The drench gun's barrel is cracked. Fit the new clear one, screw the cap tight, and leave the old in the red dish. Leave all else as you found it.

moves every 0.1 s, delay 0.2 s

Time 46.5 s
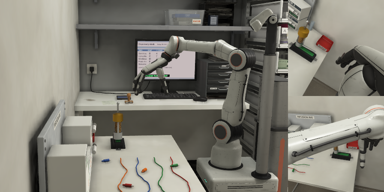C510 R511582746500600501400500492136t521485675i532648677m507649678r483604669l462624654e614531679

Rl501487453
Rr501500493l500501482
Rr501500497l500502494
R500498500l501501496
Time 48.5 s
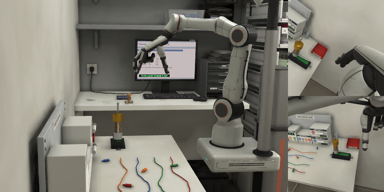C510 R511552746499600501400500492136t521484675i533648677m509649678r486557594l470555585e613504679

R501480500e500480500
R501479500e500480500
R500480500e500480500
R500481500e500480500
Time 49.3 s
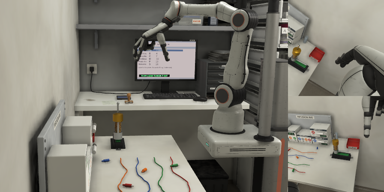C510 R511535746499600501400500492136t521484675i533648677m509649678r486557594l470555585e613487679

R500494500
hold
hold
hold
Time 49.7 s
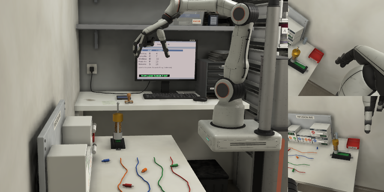C510 R511531746500600501400500492136t521484675i533648677m509649678r486557594l470555585e613480679

hold
R494503496500511500500t500501500i501499500m500499500
R488507492500522500500t500506502i501493501m500493500
R486507489500526500500t500511501i500489500m500488500
R486507490501525500500t500515501m500488500
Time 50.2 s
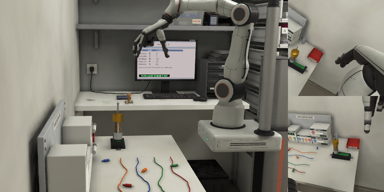C510 R510532746500600500400500499136t521485675i533646678m509649678r486557594l470555585e615481678

R486507491501524500500t500511500i500497498m500488500
R486507491501524501500t500510500i500494499m500488500
R486507491501524501500t500511500i500489500m500488500
R486507491501523501500t500511500i500489500m500488500
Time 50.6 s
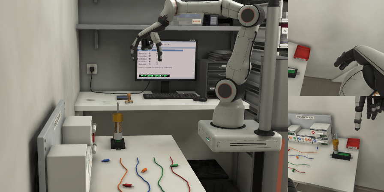C510 R504535742501600500407501536113t522500677i533635678m509634678r486557594l470555585e621482678

R486508490501523500500t500510500i500488500m500488500
R485509488501525500500t500510500i500488500m500495500
R483510487501526500500t500508500i500495500m500495500
R480513482500529500500t500502500i500496500m500496500
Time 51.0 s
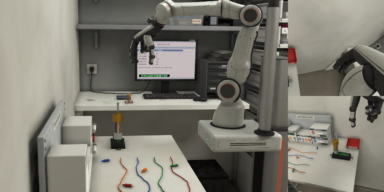C510 R498539738500600500426500568085t521513677i533621678m509618678r486557594l470555585e622482683

R477517476500534499500t500498500i500499500m500499500
R475521469500537499500t500507499i500494499m500496499r499501498l500500498
R474524465500536499500t500501500i500499500m500499500r499501500l500500499
R474526462500536499500t500506500i500497500m500496500r500500499
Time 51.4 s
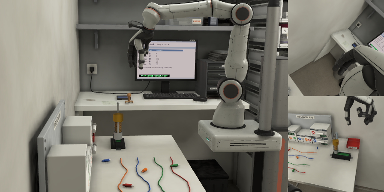C510 R490544730499600500464500593073t521519677i533613678m509613678r486557594l470555585e609480689

R475526461500535499500t500498500i500501500m500501500r500500501l500500501
R477526459499535499500
R481525459498532499500
R486525458498531499500
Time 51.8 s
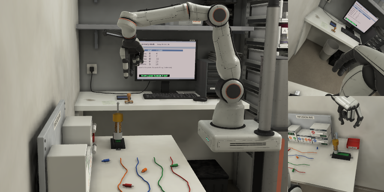C510 R478554714499600501519499598066t522523677i533610678m509610678r486557593l470555584e580483688

R490526457498531499500
R494525464498532500500
R497524474498535500500
R498523484498536500500
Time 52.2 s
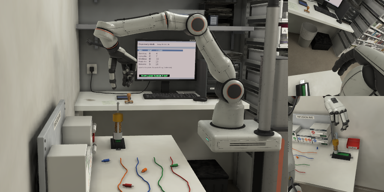C510 R471565696500600502563499578070t521521676i533612678m509612678r486557594l469555585e556494682

R499522491498537500500
R500521496498537500500
R501520499497537500500
R501520500497537500500
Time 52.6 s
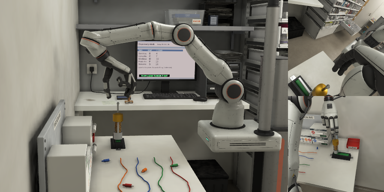C510 R469576687500600502595499533070t521521676i533612678m509612678r486557594l469555585e542505682

R501518501498536501500
R501517500498535501500
R501516500498533501500
R501512501498526502500
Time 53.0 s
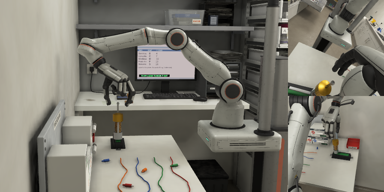C510 R469585686501600502597500477070t521521676i533612678m509612678r486557594l469555585e538509689

R501505501498514502500
hold
hold
R501499500
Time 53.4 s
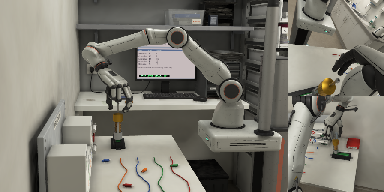C510 R469590687501600502582500443070t521521676i533612678m509612678r486557594l469555585e539507694

R501503500499501501500t500505500i500496500m500496500
R500511501499503500500
R500518502499505500500t500505500i500496500m500496500
R500520502500505501500t500502500i500499500m500499500
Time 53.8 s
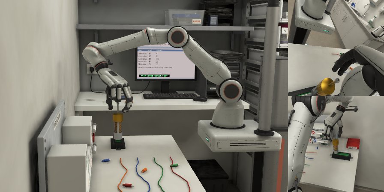C510 R469591686500600500582500442068t521522676i533611678m509611678r486557594l469555585e540507694

R500516501500505501500t500511498i500495499m500495499r500500497l501500498
R501511500t500503500i500497500m500496500r500499500l501500500
R501507501499502501500t500506501i500492501m500492501r500500501
Rt500496501i500491501m500490501
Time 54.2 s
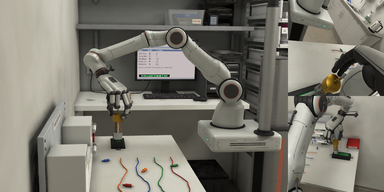C510 R468599687500600500577500436056t522529676i533606677m509607677r486557593l470555584e539508695

Ri500489500m500490500
R501499500500500500500t501514497i500497498m500497498r500500498l500500498
Rt502531493i499492497m500493496r500500496l501500496
Rt503541488i498486495m500488494r500500496
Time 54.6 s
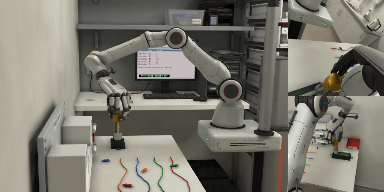C510 R468601687500600499576500435046t521529677i533596678m509596678r486557594l470555585e539508696

Rt503535489i498482495m500484494r500500496l501501496
R500498500500496500500t503537488i497478494m499480493r500500496l501501496
R499498501500490500500r500501496
R499498502500482500500i497478494r500501496l500501497
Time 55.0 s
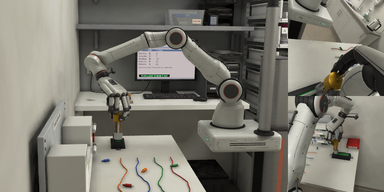C510 R468601687500600499576500435040t522536676i534599678m509597677r486557589l470556580e538508696

R500498501500474500500m500483493r500501496l500501497
R501499501500464500500
R501500501501455500500t498538488m501484494r499501497l500501497
R500500501501451500500t497533490i499483496m501487495r499501497
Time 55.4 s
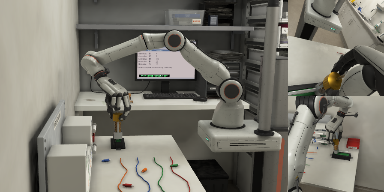C510 R468601687500600499590500456040t525535676i533599678m507595677r486557584l470557576e536511693

R500499501501448500500t498528493i499486497m501490497r499502498l500501498
R501499501501447500500t500523494i499489497m500491497r500502498l500501499
R501499501502448500500t502518496i498491498m500492498r500502499
R500499501501448500500t503515497i499493499m500494498r500502499
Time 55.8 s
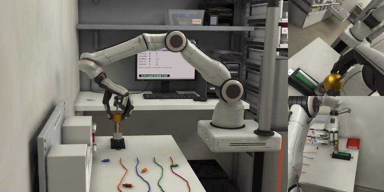C510 R468601687500600498596501527041t520535676i534598678m509597677r486559581l469559573e537510684

R500498501501447501500i499491499m500492498
R501499501501447501500t502517496i499490498
R501499501500448501500i498491498m500493498
R501499501500450500500t502516497i498492498m500494498
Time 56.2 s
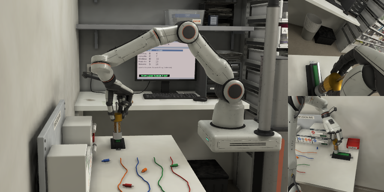C510 R468601687501600499548500588042t520534677i534597678m509596677r486561579l469559572e549499677

R502499501500451501500
R502499500499452501500t502518496i499491498m500493498
R502499500499453501500
R502499500499455501500t501513497i499493498m500495498
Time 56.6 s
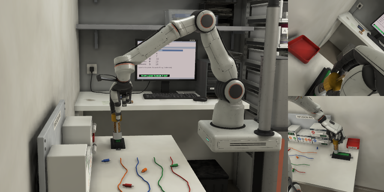C510 R467601687502600500471500596042t521534677i533598678m509596677r486561579l469559572e569487680

R502499500499463501500t500504500i500498500m500498500
R502499501499474502500t500499500i500501500m500501500
R501499501t500498500i500501500m500501500
R501500501499504501500t500498500i499502500m500502500
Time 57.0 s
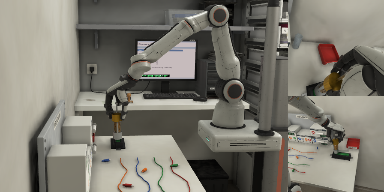C510 R468601687502600501418501558042t521534677i534598678m509597677r486561579l469559572e583482686

R500500500500524500500t500498500i500502500m500502500
R500500500501540500500t500496500i500504500m500506500r500499502l500499502
R499499500501548500500i500504500r500498506l501498505
R500499501501549500500t501498500r500498504l502496506
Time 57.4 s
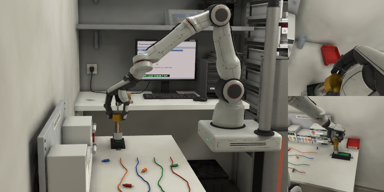C510 R468601687501600500421501561048t521530677i533601678m508599678r486561579l469559572e583482686

R500500501501550500500t501500500i500501500r500498509l501498507
R501501501501551499500
R501501500500552499500r500499506l500500505
R501500500500553499500r500500503
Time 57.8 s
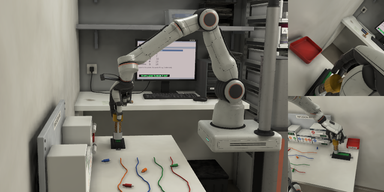C510 R468600688499600500483500598055t521528677i533604678m508604678r486558586l470556579e567488680

R501500500500552499500r500500502
R501501501500553499500l501500501
R501501501499552499500r500500501
R501500501499553499500
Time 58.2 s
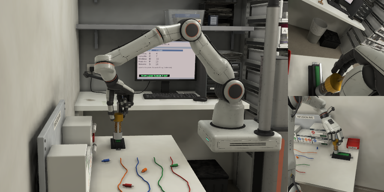C510 R468600687499600500557500582055t521528677i533604678m508605678r486557593l469556584e548500678

R501500501499551500500
R502500501499552500500
R502499501499551500500
R501499501499549500500t500501500i500499500
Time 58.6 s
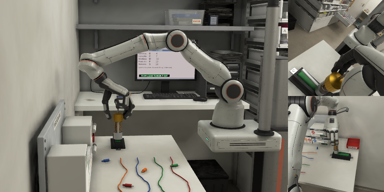C510 R468601687500600500598500517055t521528677i533604678m508605678r486557594l470555584e536511684

R501498500499541500500t500505500i500495500m500495500
R502498500498532501500t500505500
R502498500498520501500t500505500i500499500m501495500
R501498500t500504500m501496500
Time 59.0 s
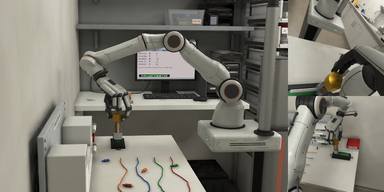C510 R468601688501600501586500449052t522530677i533603678m508603678r486557594l470555584e536511694

Rt500507499i500495499m500497499
Rt501521494i499487497m499490496r500500496l500501497
Rt503535489i498481496m499484494l501500496
Rt503536488i498481495m499484494r500500496l501501496
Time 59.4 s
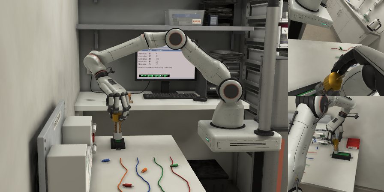C510 R468601687500600500576500435044t522534677i534601678m509599678r486557594l470555584e538509696

Rt503535489i498480495m499483494r500500496l501501496
R502497500t502533490i498481496m500484495r500500496
Rt502530491i497483496m500485495r499501496l500501497
Rt502528492i498485496m500487496r499501496l500501497
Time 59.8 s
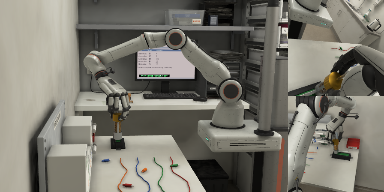C510 R468601687500600499576500435040t522537676i534599678m508598677r486558588l470557579e538509696

Rt501523494i498487497m500490497r500501496l500501497
Rt501519495i499489497m500491497r500501496l500501497
R501497500500496500500t501516496i498491498m500493498l500501497
R501497501500478500500t501514497r499502498
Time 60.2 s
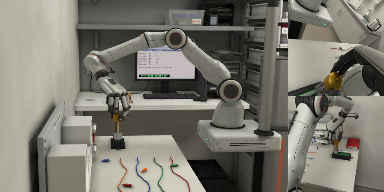C510 R468601687500600499576500435041t522536676i534599678m509598678r486558583l470558575e538509696

R501498500500461500500t501515497
R501499499500454500500t500517496r499502499
R501499499501451500500
R501499500501449500500r500501499
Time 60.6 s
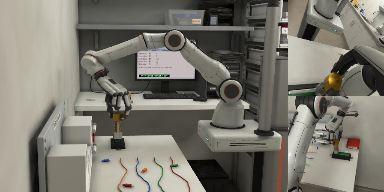C510 R468600688500600498592500462042t522535677i533599678m509597678r486560580l469559572e536511692

R501499500501449500500t501518496i499490498
R501498501502448500500
R500498501502448500500
R500498501501448500500
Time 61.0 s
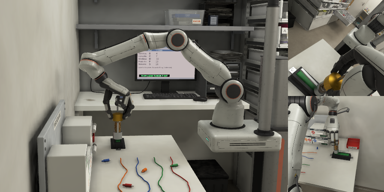C510 R468601687500600498593501536041t521535676i533599678m509597678r486561580l469559572e538509683

R501498501501449500500
R501498501501450501500
R501498501500449501500
R501498501500449501500
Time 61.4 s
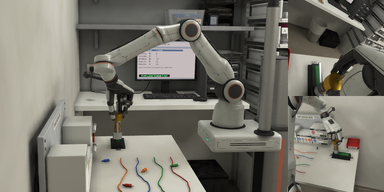C510 R468601687501600499540500592041t521535677i534598678m509597678r486561579l469559572e552497677

R502498501500451501500
R502498501499453501500
R502498500499453501500
R502498500499459501500t501509498i499495499m500497499
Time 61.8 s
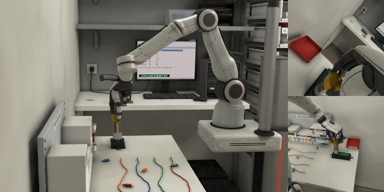C510 R468601687501600501464500593041t522535677i534598678m509597678r486561579l469559572e571486681

R501498500499468501500t500499500i500499500m500499500
R501498501499479502500i500501500m500501500
R501498501499493501500t500499500i500502500m500502500
R500499501499512501500t500499500i500502500m500502500
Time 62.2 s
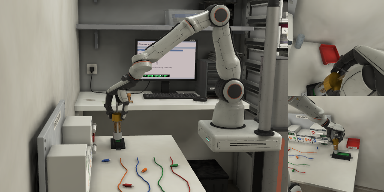C510 R468600687501600501416501554043t522534677i534599678m509598678r486561579l469559572e584482687

R500499500500532501500t500498500i500503500m500502500
R500499501501545500500t500495500i500504500m500505500r500498505l501498504
R500500501501549500500m500504500l500498505
R500501501501550499500r500496506l501498508
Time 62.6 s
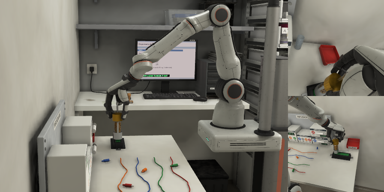C510 R468600687500600500424500566048t521532677i534602678m509600678r486561579l469559572e583482686

R500500501501552499500r500498507l501499506
R500500500500552499500t500501500r500499506l500500504
R501501500500552499500t500501500r500501505l500500502
R502501501500553499500r500500503l501500502
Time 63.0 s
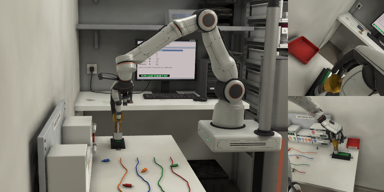C510 R468600688499600500490500600055t521528677i534605678m509604678r486557588l469556580e565489679

R501501501500552499500r500500503
R501501501500551499500l501499502
R502501500499553499500
R502501500499552499500
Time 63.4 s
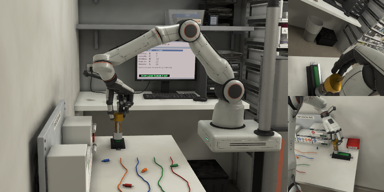C510 R468600687499600500563500578054t522529677i534605678m509604678r486557593l470556583e547501678

R501500501499552500500
R501500501499551500500
R502499501499550500500
R502500501498546500500t500503500i500496500m500497500
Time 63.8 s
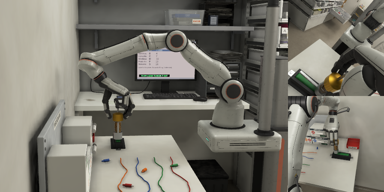C510 R468600687500600501600500510054t522529677i534605678m509604678r486557594l470555584e536511685

R501499500498538501500t500505500i500494500m500495500
R501498500498526501500t500505500i500494500m500495500
R501498500499515501500t500504500i500499500m500495500
Rt500505499i499496499m500497499r500500499
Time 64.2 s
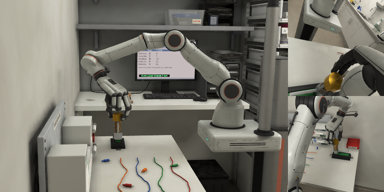C510 R468601687500600501584500445049t522531677i534601678m509601678r486557594l470555584e537510694

Rt502521495i499488497m500490496r500501496l500501497
R502499500499500500500t503534490i498481495m499484494r500500496l501500496
R502498500499497500500t504535489i498481495m499484494r500500496l501501496
R501498500500480500500i497480495m499484494r500500496l501501496
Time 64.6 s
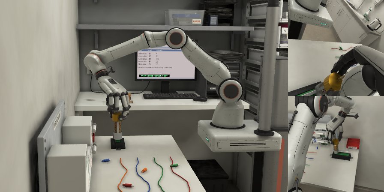C510 R468600687500600500576500435043t521534676i534599678m509598678r486557593l470556584e538508696

R501498500500462500500t503532491i497481495m500485495r500500496
R500499499500453500500t502529492i498482496m500486496r500501496l500501497
R500499500500450499500t502527493i498484496m500488496r500501496l500501497
R501499500501450499500t502524494i498486497m500489497r500501496l500501497
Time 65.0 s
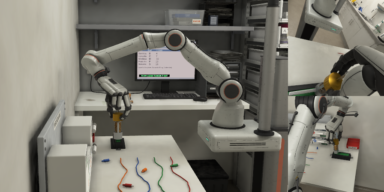C510 R468600687499600499591500459041t522536676i534598678m508597677r486557587l470557578e536511693

R501499500502448500500t502520495i498488497m500491497r499501496l500501497
R501498501502448500500t502518496i499489498m500492498l500501497
R500498501501448500500t502517497m500493498r499502498l500501498
R500499501501449500500t502516497i499490498r500502498
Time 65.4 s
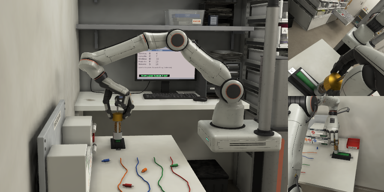C510 R468600687500600498594501534041t521535676i534598678m508597678r486558582l469558574e538509683

R501499501501448500500t502516497i499491498m500494498
R501499501501449500500t502514497i499493498m500495498r500502499
R501499501500450501500m500496498
R501499501500450501500
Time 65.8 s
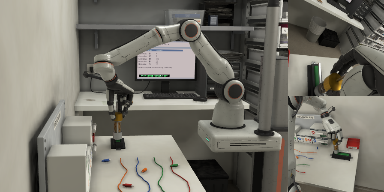C510 R468600687501600499541500591042t521534677i534597678m508597678r486560580l469559572e552497677

R502499500500451501500t501517496i498491498m500494498
R502499500500453501500t502522495i498488498m500492498
R502499501500453501500t502524494i498486497m500490497
R502499501499458501500t501514497i499492498m500494498
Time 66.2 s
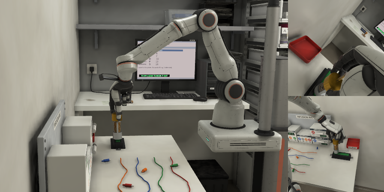C510 R468600687501600500466500594042t522534676i534598678m508597677r486561579l469559572e571486681

R502499500499466501500t500501500i500499500m500499500
R501499500499479502500t500499500i500501500m500501500
Rt500498500i500502500m500502500
R500499501500510501500t500498500i500502500m500502500
